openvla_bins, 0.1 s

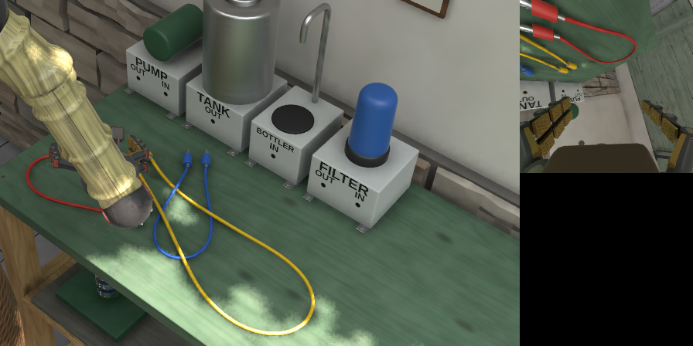R -316 -51 1540, -37 -36 86, -92 3 -39, 132. Camera 1229, 7 -70 -71

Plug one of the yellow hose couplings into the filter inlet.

128 133 133 128 128 128 255
